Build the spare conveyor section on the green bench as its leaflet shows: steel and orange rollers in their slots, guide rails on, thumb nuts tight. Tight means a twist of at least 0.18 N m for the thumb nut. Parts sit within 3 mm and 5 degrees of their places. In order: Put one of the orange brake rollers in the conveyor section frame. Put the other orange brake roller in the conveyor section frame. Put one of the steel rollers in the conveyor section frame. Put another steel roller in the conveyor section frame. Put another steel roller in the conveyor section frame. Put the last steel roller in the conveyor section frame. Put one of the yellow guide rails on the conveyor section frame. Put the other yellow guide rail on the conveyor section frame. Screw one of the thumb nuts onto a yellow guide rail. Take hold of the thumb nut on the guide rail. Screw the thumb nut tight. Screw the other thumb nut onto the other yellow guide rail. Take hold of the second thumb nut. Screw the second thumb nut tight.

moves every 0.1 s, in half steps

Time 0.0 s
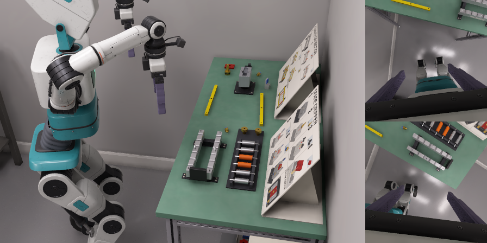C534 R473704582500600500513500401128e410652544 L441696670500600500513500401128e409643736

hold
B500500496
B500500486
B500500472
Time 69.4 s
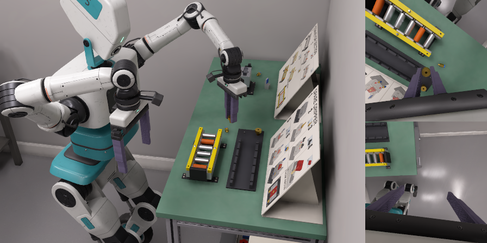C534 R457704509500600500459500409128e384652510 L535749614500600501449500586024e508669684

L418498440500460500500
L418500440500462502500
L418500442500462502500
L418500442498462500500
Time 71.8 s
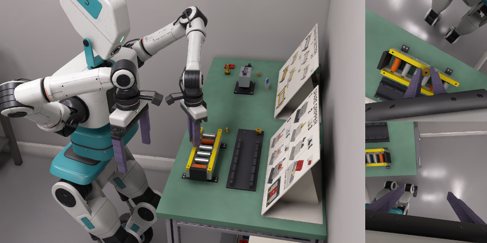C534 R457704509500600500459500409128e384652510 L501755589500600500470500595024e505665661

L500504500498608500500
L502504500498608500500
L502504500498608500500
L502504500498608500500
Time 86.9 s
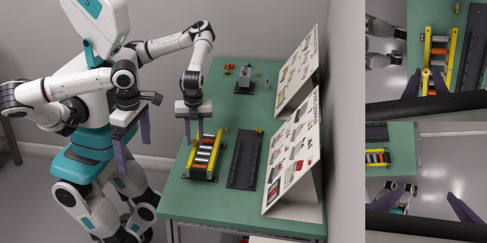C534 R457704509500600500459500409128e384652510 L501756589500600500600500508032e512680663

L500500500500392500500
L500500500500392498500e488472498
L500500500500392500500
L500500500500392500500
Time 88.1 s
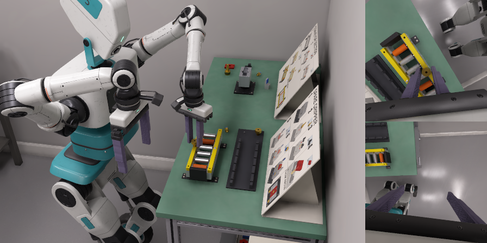C534 R458704509500600500459500409128e384652510 L501756589500600500415500553026e503662660

L500500498500438500500
hold
L500500498500498500500
hold
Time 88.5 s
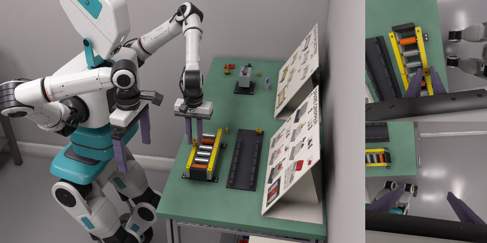C534 R457704509500600500459500409128e384652510 L501756589500600500404500527024e501660659

hold
hold
L500500498498548500500
L500500498498594500500
L500500498498608500500
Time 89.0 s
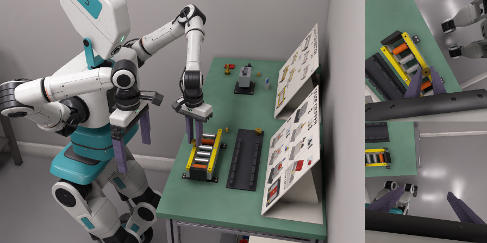C534 R458704509500600500459500409128e384652510 L501756589500600500419500558024e503663660

L500500498498610500500
L500500498498610500500
L500500498498610500500
L500500498498608500500
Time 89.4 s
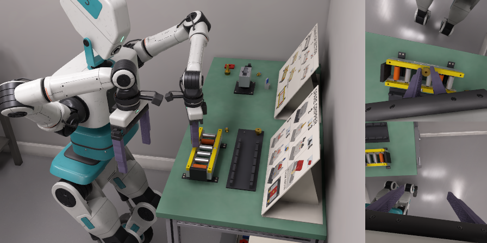C534 R458704509500600500459500409128e384652510 L501756589500600500499500600024e508670662

L500500498498608500500e512522506
L500500500498610500500
L500500500498610500500
L500500500498608500500
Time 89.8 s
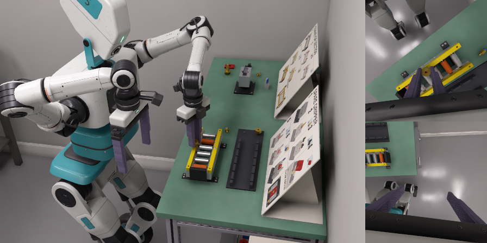C534 R457704509500600500459500409128e384652510 L501756589500600500566500575024e511675663

L500500500500608500500
L500500500500610500500
L500500500500610500500e508518502
L500500500500608500500
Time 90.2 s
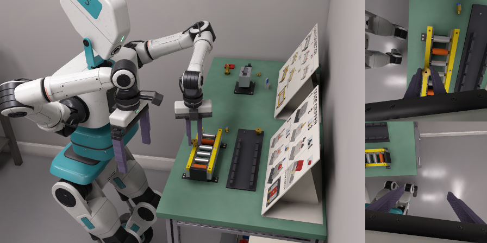C534 R457704509500600500459500409128e384652510 L501756589500600500600500490024e513680663

L500500500500608500500
L502500500500608500500
L502500500500610500500
L502500500500610500500e504514500
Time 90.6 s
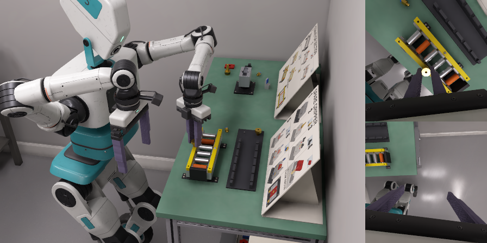C534 R457704509500600500459500409128e384652510 L501756589500600500560500420024e514685663

L502498500500608500500
L502498500500608500500
L502498500500610500500
L502498500500610500500
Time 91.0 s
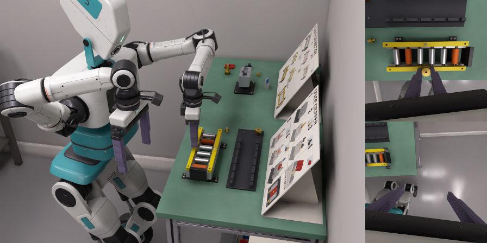C534 R457704509500600500459500409128e384652510 L501756589500600500480500402024e515689663

L502498498500608500500e502510500
L502498498500608500500
L502498498498608500510
L502498498498608500508
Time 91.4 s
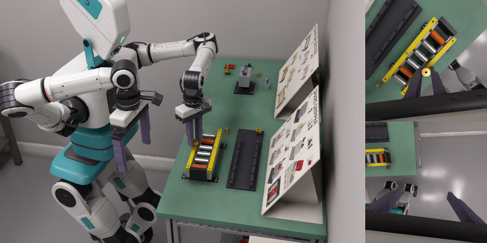C534 R457704509500600500459500409128e384652510 L501756589499600500414499448024e516692663

L502498498500594500500
L502498498500518500500e498492498
L500500500500436500500
L498500500500398500500
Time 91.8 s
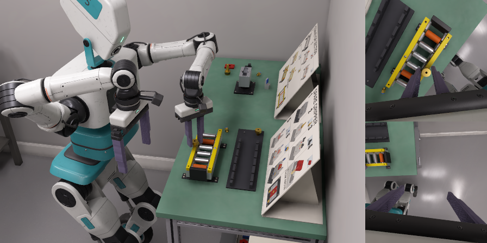C534 R457704509500600500459500409128e384652510 L501756589500600500417500444032e516692663

L498500500500390500500
L500500500500390500500
L500500500500392500500
L500500500500392500500e496482502
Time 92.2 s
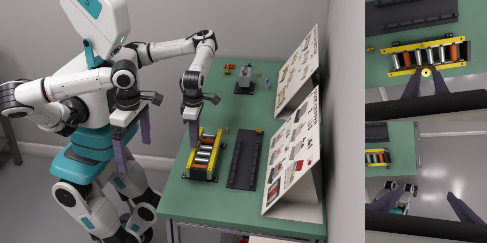C534 R457704509500600500459500409128e384652510 L501756589500600500487500401032e515689663

L500500500500392500500
L498500500500392502500
L500500500500392502500
L502500500500392500500e494478502
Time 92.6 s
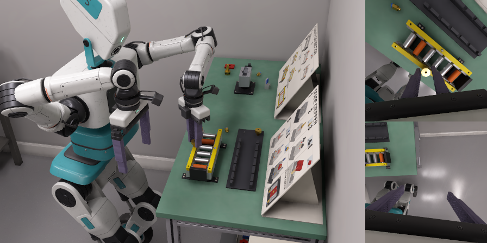C534 R458704509500600500459500409128e384652510 L501756589499600500564500423032e515686663

L500500500500392500500
L498500500500392500500
L500500500500392500500
L500500500500392500500
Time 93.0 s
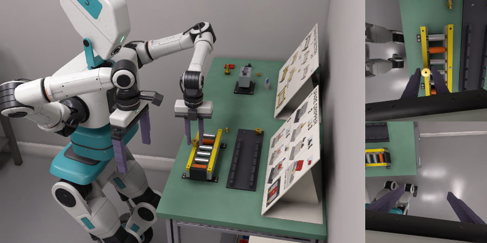C534 R457704509500600500459500409128e384652510 L501756589500600500599500485032e513682663

L500500498500392500500e490476498
L500500500500392500500
L500498500500390500500
L500498500500390500500
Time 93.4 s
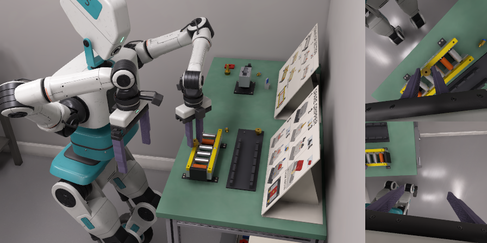C534 R457704509500600500459500409128e384652510 L501756589500600500570500571032e511677663

L500500500500392500500
L500500500500392500500e486472496
L500500500500392500500
L500500500500392500500
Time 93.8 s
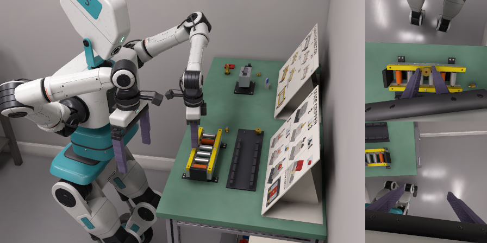C534 R457704509500600500459500409128e384652510 L501756589500600499495501600032e508671662

L500500500500392502468
L500500500500392500500
L500500500502406500500e480470490
L498500500500482500500
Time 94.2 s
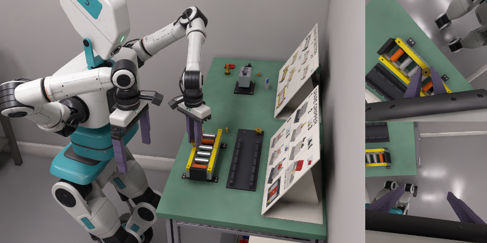C534 R457704509500600500459500409128e384652510 L501756589500600500433500574025e505665661

L500500500500564500500
L500500500500600500500
L500498500500606500500
L500498500500606500500
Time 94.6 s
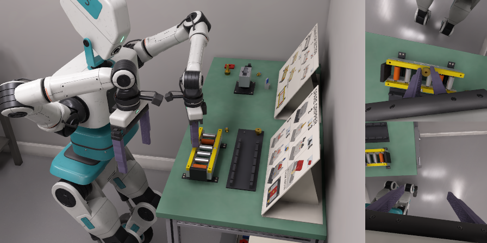C534 R458704509500600500459500409128e384652510 L501756589500600500499500600024e508670662

L500498500500604500500
L500498500500604500500
L500498500500604500500e510520502
L500498500500606500500
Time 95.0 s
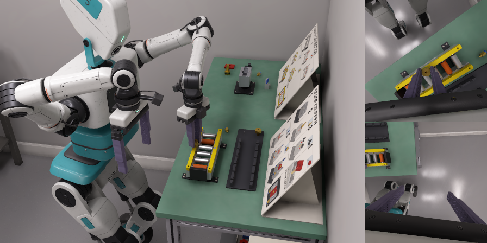C534 R458704509500600500459500409128e384652510 L501756589500600500564500577024e511676663

L500498500500606500500
L500498500500604500500
L500498500500604500500e506516502
L500498500498606500500
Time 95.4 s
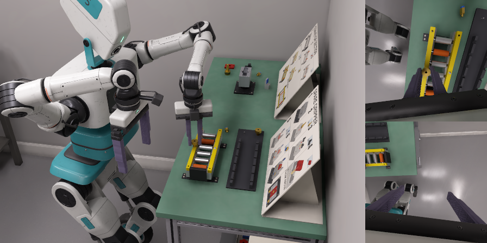C534 R457704509500600500459500409128e384652510 L501756589500600500600500497024e513680663

L500498500498606500500
L500498500500604500500
L500498500500604500500
L502498500500606500500e504512500
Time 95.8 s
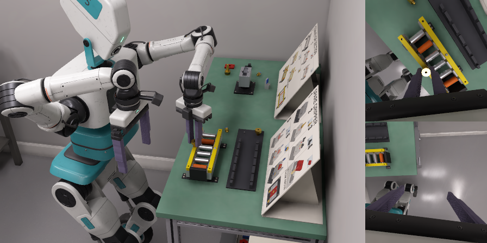C534 R457704509500600500459500409128e384652510 L501756589500600500567500426024e514685663

L502498500500606500500
L502498500500604500500
L502498500500604500500
L502498500500604500500
